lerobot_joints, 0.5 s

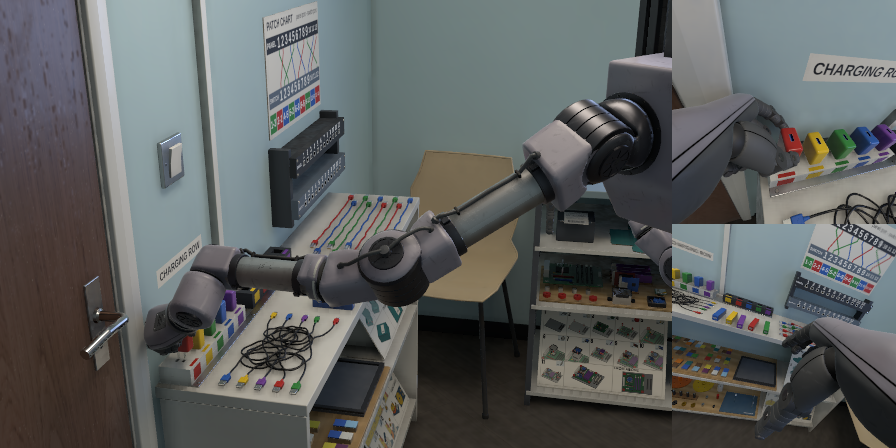R joints 10 -3 122 33 -88 -11, 498 -128 153, 8 40 -91, 86 44 26, 96, tips 15 -12 123, 26 105 124, 5 106 125, -16 106 122, -40 102 103. L joints 23 56 49 85 -47 12, 526 700 99, 44 -52 -73, -71 -70 7, 9, tips 20 -38 125, 24 -88 126, 5 -34 75, -11 -33 67, -26 -32 61. Torso joints 457. Base. Camera -758 1174 785, 80 -50 -34, -54 -84 -3
{"right_j1.pos": 9.5, "right_j2.pos": -2.9, "right_j3.pos": 122.1, "right_j4.pos": 33.3, "right_j5.pos": -88.0, "right_j6.pos": -11.5, "right_grip.pos": 100, "right_thumb_x.pos": 15.0, "right_thumb_y.pos": -12.1, "right_thumb_z.pos": 123.1, "right_index_x.pos": 25.9, "right_index_y.pos": 105.5, "right_index_z.pos": 124.4, "right_middle_x.pos": 5.0, "right_middle_y.pos": 106.4, "right_middle_z.pos": 125.3, "right_ring_x.pos": -16.1, "right_ring_y.pos": 106.2, "right_ring_z.pos": 121.7, "right_little_x.pos": -39.7, "right_little_y.pos": 102.0, "right_little_z.pos": 103.2, "left_j1.pos": 22.6, "left_j2.pos": 55.7, "left_j3.pos": 48.7, "left_j4.pos": 85.3, "left_j5.pos": -46.6, "left_j6.pos": 12.2, "left_grip.pos": 9, "left_thumb_x.pos": 20.4, "left_thumb_y.pos": -37.6, "left_thumb_z.pos": 124.7, "left_index_x.pos": 24.3, "left_index_y.pos": -88.4, "left_index_z.pos": 125.7, "left_middle_x.pos": 5.0, "left_middle_y.pos": -34.2, "left_middle_z.pos": 75.5, "left_ring_x.pos": -10.6, "left_ring_y.pos": -32.7, "left_ring_z.pos": 67.2, "left_little_x.pos": -25.9, "left_little_y.pos": -32.3, "left_little_z.pos": 61.0, "t1.pos": 457.2, "forward.pos": 0.0, "left.pos": 0.0, "turn_left.pos": 0.0}

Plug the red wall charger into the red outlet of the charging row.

{"right_j1.pos": 9.6, "right_j2.pos": -2.9, "right_j3.pos": 122.0, "right_j4.pos": 33.3, "right_j5.pos": -88.0, "right_j6.pos": -11.5, "right_grip.pos": 100, "right_thumb_x.pos": 15.0, "right_thumb_y.pos": -12.0, "right_thumb_z.pos": 123.1, "right_index_x.pos": 25.9, "right_index_y.pos": 105.4, "right_index_z.pos": 124.4, "right_middle_x.pos": 5.0, "right_middle_y.pos": 106.3, "right_middle_z.pos": 125.3, "right_ring_x.pos": -16.1, "right_ring_y.pos": 106.2, "right_ring_z.pos": 121.8, "right_little_x.pos": -39.7, "right_little_y.pos": 102.0, "right_little_z.pos": 103.2, "left_j1.pos": 24.4, "left_j2.pos": 54.5, "left_j3.pos": 46.1, "left_j4.pos": 84.1, "left_j5.pos": -46.7, "left_j6.pos": 10.8, "left_grip.pos": 0, "left_thumb_x.pos": 23.2, "left_thumb_y.pos": -58.8, "left_thumb_z.pos": 116.1, "left_index_x.pos": 22.3, "left_index_y.pos": -63.8, "left_index_z.pos": 123.6, "left_middle_x.pos": 5.0, "left_middle_y.pos": -34.1, "left_middle_z.pos": 75.3, "left_ring_x.pos": -10.2, "left_ring_y.pos": -32.6, "left_ring_z.pos": 67.5, "left_little_x.pos": -26.1, "left_little_y.pos": -31.9, "left_little_z.pos": 61.8, "t1.pos": 457.2, "forward.pos": 0.0, "left.pos": 0.1, "turn_left.pos": 0.0}
